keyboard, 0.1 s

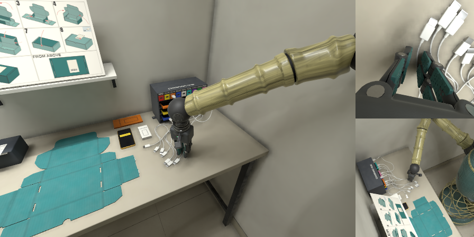R 26 509 500, 8 99 14, -88 0 48, 22. Base. Camera 531, 0 56 83, 100 0 0

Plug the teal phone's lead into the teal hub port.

> a2 s4 e2
